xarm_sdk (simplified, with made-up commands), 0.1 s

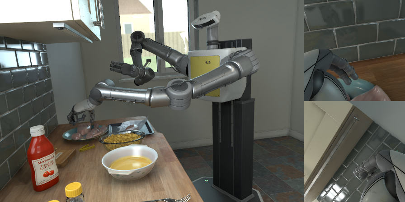R 504 -219 317, 63 77 11, 72 -63 28, 104, tips 9 -10 133, 25 112 135, 7 113 135, -11 113 131. L 756 -207 70, -9 -48 -87, -95 29 -6, 68, tips 12 -9 134, 26 -93 135, 7 -93 136, -11 -43 71. Camera 1036 889 370, -52 -83 -20, -84 54 -6
right.set_servo_cartesian([503.5, -219.2, 317.1, 67.9, -72.7, 162.0])
right.set_gripper_position(850)
right.move_thumb(8.8, -9.9, 133.1)
right.move_index(24.9, 112.2, 134.9)
right.move_middle(6.5, 112.7, 135.4)
right.move_ring(-11.4, 113.1, 131.4)
left.set_servo_cartesian([756.3, -207.2, 70.5, -176.2, -28.9, -108.9])
left.set_gripper_position(556)
left.move_thumb(11.7, -8.8, 134.0)
left.move_index(26.0, -92.5, 135.1)
left.move_middle(6.9, -93.2, 135.6)
left.move_ring(-10.8, -43.3, 71.1)

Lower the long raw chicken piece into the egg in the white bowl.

right.set_servo_cartesian([503.5, -219.0, 317.1, 68.2, -72.6, 161.7])
left.set_servo_cartesian([758.6, -224.3, 51.0, -174.6, -21.4, -110.6])
left.set_gripper_position(554)
left.move_thumb(11.6, -9.0, 134.0)
left.move_index(26.0, -92.3, 135.1)
left.move_middle(7.0, -93.4, 135.6)
left.move_ring(-10.8, -43.7, 70.8)
